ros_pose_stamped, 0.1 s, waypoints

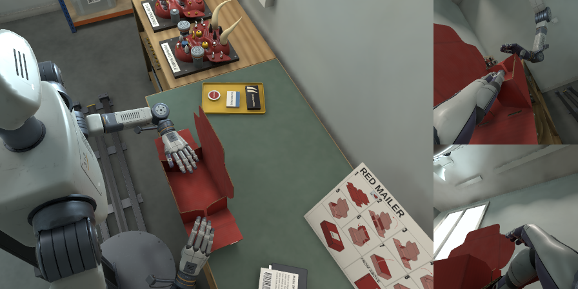R 335 -136 124, 56 83 -4, 21 -10 97, 96, tips 12 -15 122, 21 102 125, 4 102 126, -12 101 122, -28 101 104. L 356 146 10, -4 -60 -80, -21 78 -58, 29, tips 53 -105 73, 27 -144 96, 4 -153 102, -17 -145 98, -40 -123 85. Camera 254 -497 1181, 20 50 -84, 93 -37 0
right_pose: {position: {x: 0.3346, y: -0.1361, z: 0.1242}, orientation: {x: 0.289, y: 0.661, z: 0.682, w: 0.125}}
right_gripper: {position: 0.0960}
right_thumb: {thumb_x: 0.0125, thumb_y: -0.0146, thumb_z: 0.1220}
right_index: {index_x: 0.0207, index_y: 0.1023, index_z: 0.1254}
right_middle: {middle_x: 0.0038, middle_y: 0.1024, middle_z: 0.1257}
right_ring: {ring_x: -0.0124, ring_y: 0.1006, ring_z: 0.1216}
right_little: {little_x: -0.0279, little_y: 0.1007, little_z: 0.1043}
left_pose: {position: {x: 0.3562, y: 0.1461, z: 0.0101}, orientation: {x: 0.092, y: -0.943, z: 0.315, w: 0.051}}
left_gripper: {position: 0.0286}
left_thumb: {thumb_x: 0.0528, thumb_y: -0.1050, thumb_z: 0.0733}
left_index: {index_x: 0.0268, index_y: -0.1438, index_z: 0.0964}
left_middle: {middle_x: 0.0042, middle_y: -0.1533, middle_z: 0.1017}
left_ring: {ring_x: -0.0173, ring_y: -0.1447, ring_z: 0.0978}
left_little: {little_x: -0.0401, little_y: -0.1229, little_z: 0.0845}

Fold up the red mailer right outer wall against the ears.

right_pose: {position: {x: 0.3377, y: -0.1198, z: 0.1220}, orientation: {x: 0.302, y: 0.641, z: 0.696, w: 0.115}}
right_gripper: {position: 0.0886}
right_thumb: {thumb_x: 0.0153, thumb_y: -0.0091, thumb_z: 0.1240}
right_index: {index_x: 0.0207, index_y: 0.1022, index_z: 0.1254}
right_middle: {middle_x: 0.0038, middle_y: 0.1026, middle_z: 0.1257}
right_ring: {ring_x: -0.0124, ring_y: 0.1030, ring_z: 0.1218}
right_little: {little_x: -0.0280, little_y: 0.1027, little_z: 0.1038}
left_pose: {position: {x: 0.3557, y: 0.1436, z: 0.0014}, orientation: {x: 0.093, y: -0.945, z: 0.309, w: 0.055}}
left_gripper: {position: 0.0291}
left_thumb: {thumb_x: 0.0507, thumb_y: -0.1038, thumb_z: 0.0765}
left_index: {index_x: 0.0269, index_y: -0.1438, index_z: 0.0964}
left_middle: {middle_x: 0.0043, middle_y: -0.1523, middle_z: 0.1025}
left_ring: {ring_x: -0.0174, ring_y: -0.1448, ring_z: 0.0977}
left_little: {little_x: -0.0402, little_y: -0.1221, little_z: 0.0857}
